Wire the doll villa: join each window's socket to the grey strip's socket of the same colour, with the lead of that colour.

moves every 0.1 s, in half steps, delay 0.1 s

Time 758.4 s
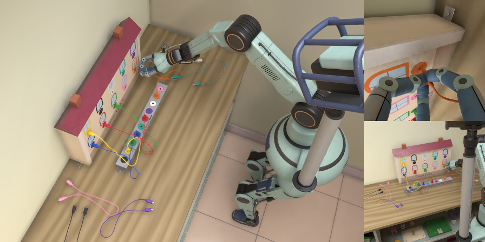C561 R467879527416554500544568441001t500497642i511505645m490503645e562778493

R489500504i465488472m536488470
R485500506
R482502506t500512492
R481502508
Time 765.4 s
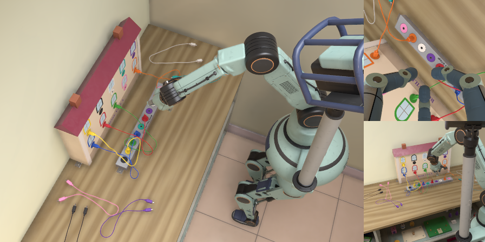C561 R488861473476587543488541410025t500480646i518510646m482511647e568749447

R499498473525438492500
R496498473526438493500
R496498476526440493500
R496500476526444493500
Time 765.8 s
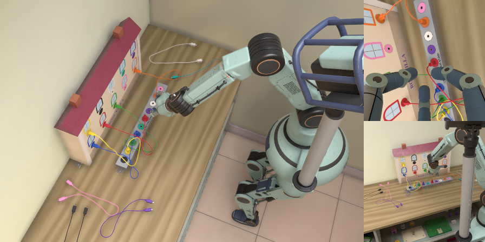C561 R487861467460580545531558424025t500480646i518510646m482511647e571747445

R498500480523452493500
R498500483519460495500
R497498482514470499500
R494498482511480499500
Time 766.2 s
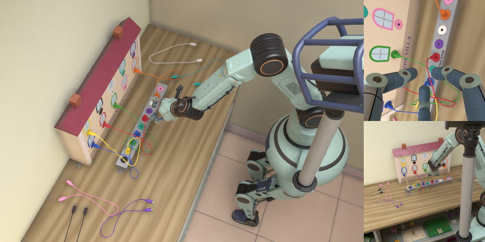C561 R487861463449575542555567450025t500480646i518510646m482511647e572746444

R496498489506490499500
R498500496
hold
hold
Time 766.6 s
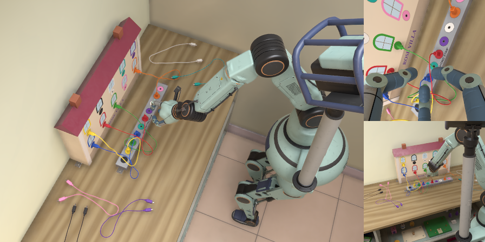C561 R486860461446573541558568456025t500480646i518510646m482511647e572746443

B500501500
B500504500
B500507500
B499511500
B499514500
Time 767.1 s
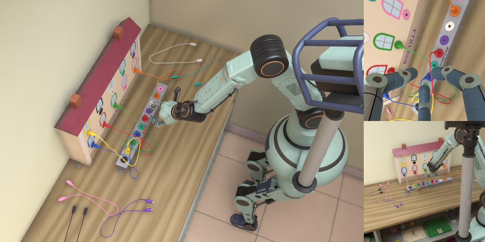C561 R485860459446573541558568456025t500480646i518510646m482511647e571746441

B500518501
B500521501
B500524501
B500527500
